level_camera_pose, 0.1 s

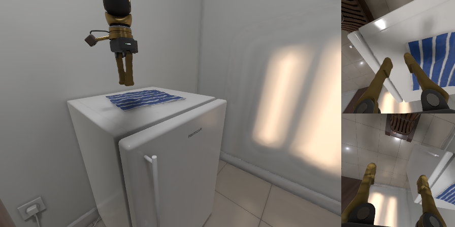R 175 -85 121, 0 100 0, -72 0 69, 100. L -148 56 466, 0 100 -2, -64 1 77, 30. Camera 1025, 0 35 94, 100 1 0
R544479280500600500428500569100 L463514367500600498436501577030

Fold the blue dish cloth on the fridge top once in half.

L463525380500600500440500580030
